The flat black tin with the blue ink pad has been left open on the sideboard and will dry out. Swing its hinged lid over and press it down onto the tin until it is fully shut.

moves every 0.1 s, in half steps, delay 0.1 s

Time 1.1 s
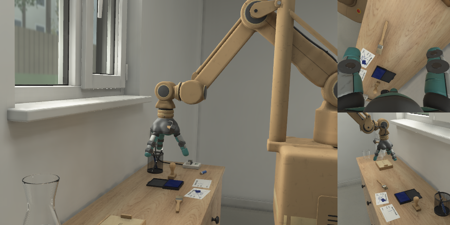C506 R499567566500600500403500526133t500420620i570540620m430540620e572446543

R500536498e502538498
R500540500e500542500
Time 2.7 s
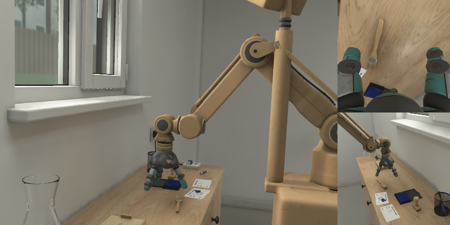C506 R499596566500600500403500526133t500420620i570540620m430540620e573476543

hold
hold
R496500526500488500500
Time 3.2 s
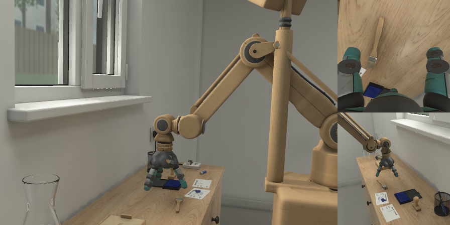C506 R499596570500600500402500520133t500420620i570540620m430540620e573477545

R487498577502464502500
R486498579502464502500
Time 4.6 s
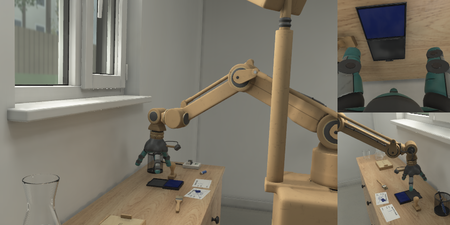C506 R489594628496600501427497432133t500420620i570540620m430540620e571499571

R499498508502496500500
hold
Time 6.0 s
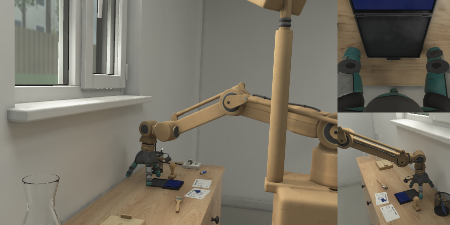C506 R479611632494600502429497429133t500420620i570540620m430540620e565520574

R500506500
hold
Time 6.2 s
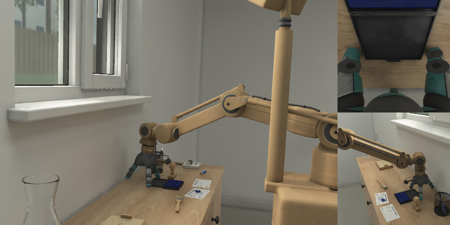C506 R479612632493600501429496429133t500420620i570540620m430540620e565521574

hold
hold
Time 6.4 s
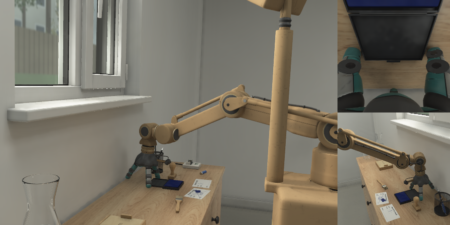C506 R478612632493600501429496429133t500420620i569540620m431540620e565521574

hold
Rt500502500i499499500m501499500
Rt500505500i496497500m504497500
Rt500508500i493496500m507496500
Rt500504500i497498500m503498500
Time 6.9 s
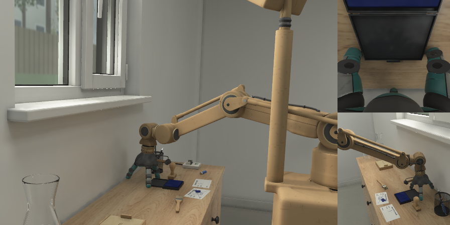C506 R478612632493600501429496429132t500423620i566538620m434538620e565521574

Rt500504499i497498499m503498499
Rt500501500i499500500m501500500
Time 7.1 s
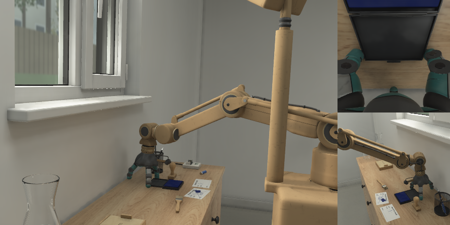C506 R478612632493600501429496429127t500426620i564537620m437537620e565521574

Rt500504501i494497502m505497501
Rt500509503i488493504m510494503
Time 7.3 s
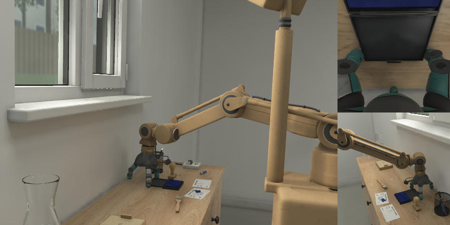C506 R478612632493600502429496429126t500426619i564537619m438536620e565521574

R500498500502500502500t500512503i484491504m514492503
R502494498503500509500
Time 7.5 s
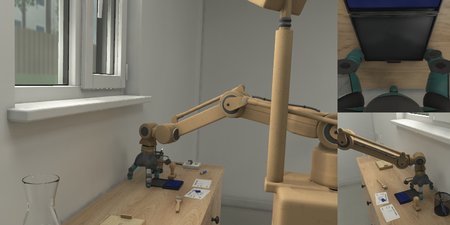C506 R478612632493600502429496429120t500428620i563536620m443533622e565520574

R504486499504500515500t500512501i484491502m508495500
R506476499506500525500t500512502m505497500
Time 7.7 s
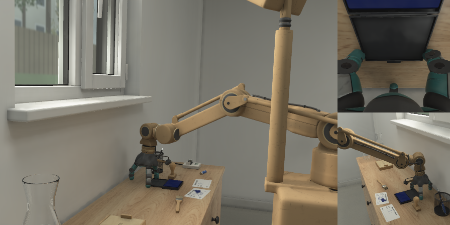C506 R479611632489599503430494429114t500428620i563536620m450529623e566516574

R508470499509500534500
R511468496511500538500
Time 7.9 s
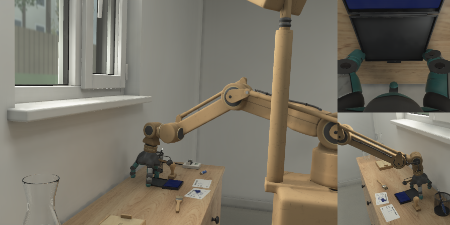C506 R479609632479598505431489429112t500428620i563536620m452527623e568507573

R513468496511500538500t500511502i485492503m499500500
R515470496511500536500
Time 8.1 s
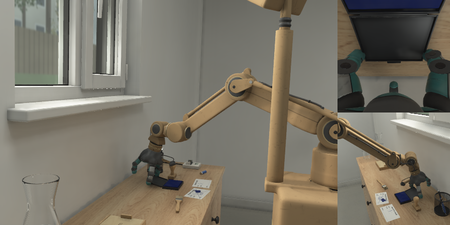C506 R480605632465593509433482428111t500428620i563536620m453527623e572499573

R517472496509500536500t500510502i487493503m497501500
R517476496507500531500
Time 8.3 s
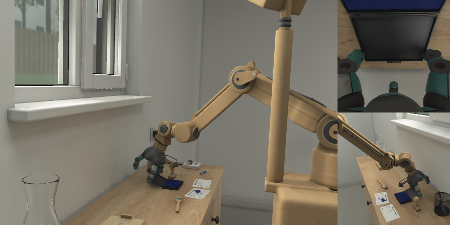C506 R482602631453587513435476427112t500428620i563536620m453527623e575494573

R515482496506500525500i486492503m499500500
R507490497504500515500t500511502i484491503m501499500
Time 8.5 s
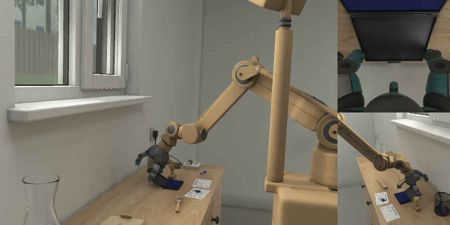C506 R483600631444581515438471427113t500428620i563536620m451528623e576492573

Rm502499500
hold
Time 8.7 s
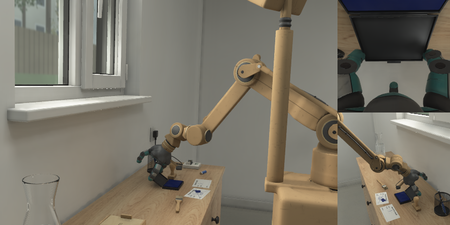C506 R484599631440579516440469427112t500428620i563536620m452528623e577491573

hold
Rt500501502i498499502m502499500
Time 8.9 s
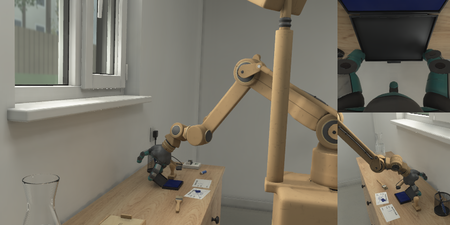C506 R484599631440579516440469427112t500428620i563536620m453527623e577491573

Rt500503503i497498502m507496500
Rt500504503i497498502
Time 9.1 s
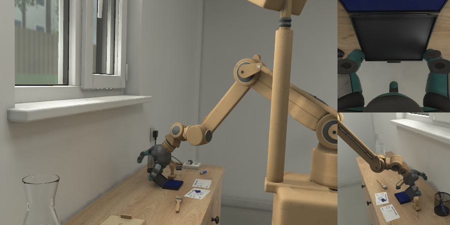C506 R484599631440579516440469427112t500427621i564537621m454526623e577491573

Ri497498502
Rt500501502m505497500
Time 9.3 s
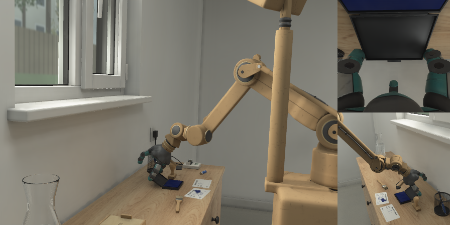C506 R484599631440579516440469427109t500428622i565537621m458524623e577491573

Rt500498500i497498502m505497500
Rt500492497i498499502m505497500
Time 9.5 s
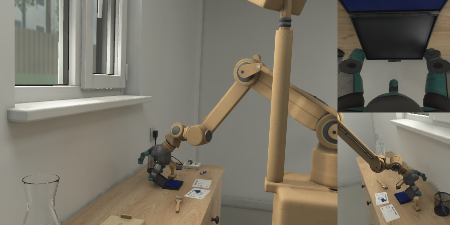C506 R484599631440579516440469427108t500426622i564537621m461523623e577491573

Rt500485493i499500501m505497500
hold
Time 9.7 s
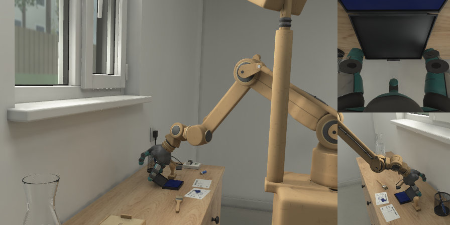C506 R484599631440579516440469427110t500420620i564537622m463521623e577491573

Rt500498499i507504497m505497500
Rm505497499
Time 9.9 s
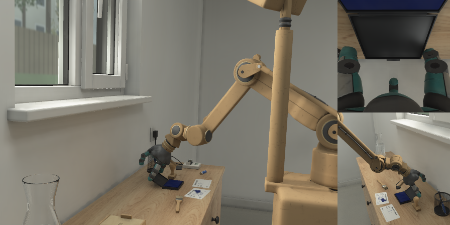C506 R484599631440579516440469427113t500414617i565538622m466520623e577491573

Ri507504497m506497499
R502500500500500498500t500501500m511494497
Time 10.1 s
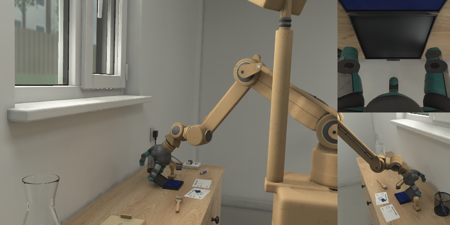C506 R484599631440579516440469427113t500417618i571541619m469518622e577491573

R500508500498500490500m510494498
R498516500493500479500i502501499m508495498
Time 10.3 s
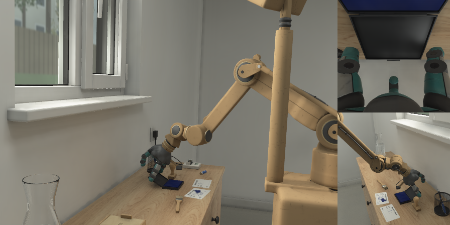C506 R484600631443581515439471427108t500417618i571541619m474515621e576492573

R500524500492500471500
R502528498491498464500t500499500
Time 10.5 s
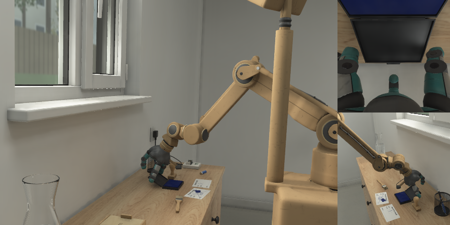C506 R484603631452587513436475428106t500417618i572541618m478513620e575494573

R505528497491498462500
R509528497491500462500
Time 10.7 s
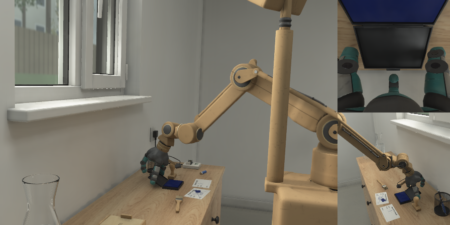C506 R484606631464593509433482428107t500416618i573542618m479512620e573498573

R517524496489500462500
R523518493489500464500
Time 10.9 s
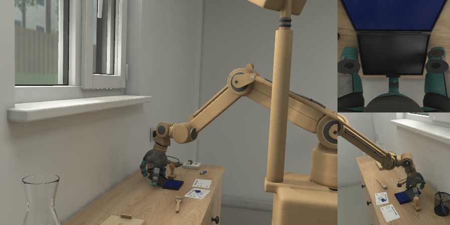C506 R486609630477597506431488428107t500416618i573542618m479512620e570503573

R523504493493498469500
R523490493494498473500
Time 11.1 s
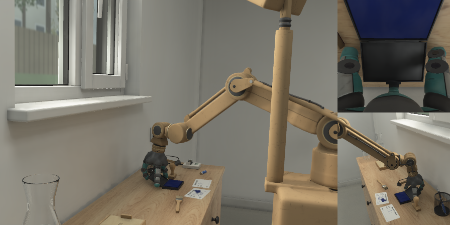C506 R488610630489599503430494428107t500416618i573542618m479512620e569505573

R521476495495500479500
R519466495496500487500
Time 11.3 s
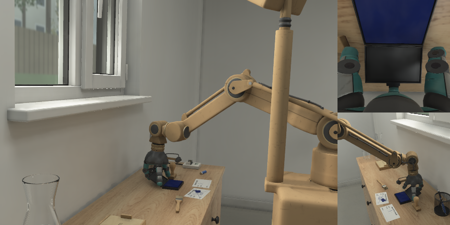C506 R491607629497600501430499428107t500416618i573542618m479512620e569506573

R523460493499500494500
R531458493
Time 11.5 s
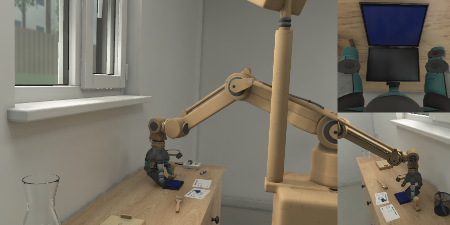C506 R493603628500600500430500428107t500416618i573542618m479512620e570502572

R540464490
R542470488
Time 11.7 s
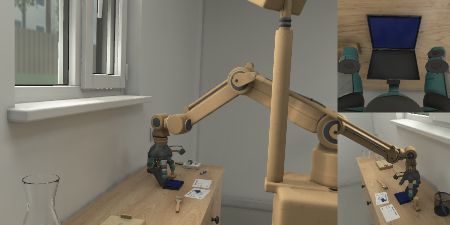C506 R497599627500600500430500428107t500416618i573542618m479512620e572496571

R544478488
R546486487
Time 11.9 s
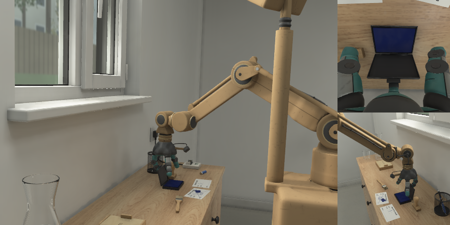C506 R502597626500600500430500428107t500416618i573542618m479512620e575491571

R548494487
R548502489
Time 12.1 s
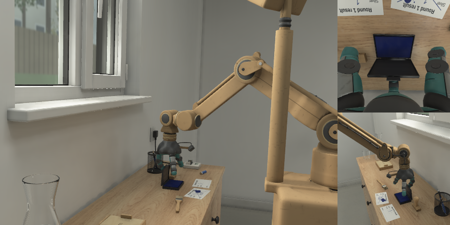C506 R507596625500600500430500428107t500416618i573542618m479512620e578487570

R546510491
R542514490
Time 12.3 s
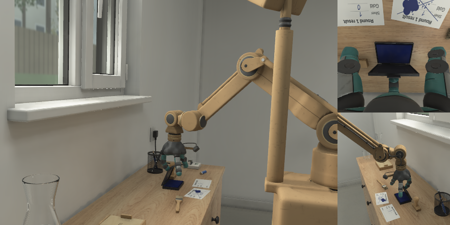C506 R512597624500600500430500428107t500416618i573542618m479512620e579485570

R538520489
R534526491
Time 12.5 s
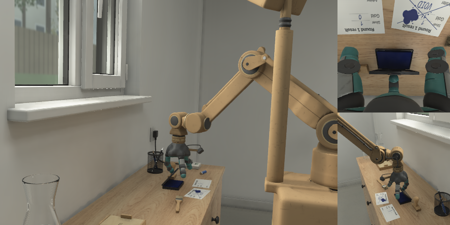C506 R516599623500600500430500428107t500416618i573542618m479512620e580484570

R527528494
R519526495
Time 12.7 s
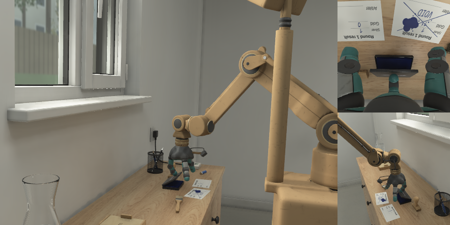C506 R519602622500600500430500428107t500416618i573542618m479512620e581484571

R513524496
R510520498
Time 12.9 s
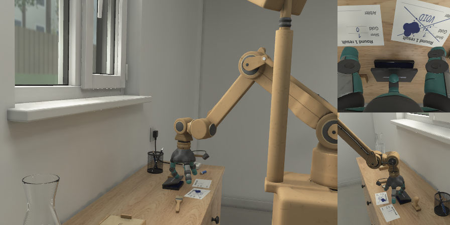C506 R521605621500600500430500428107t500416618i573542618m479512620e580485571

R507514497
R502508498
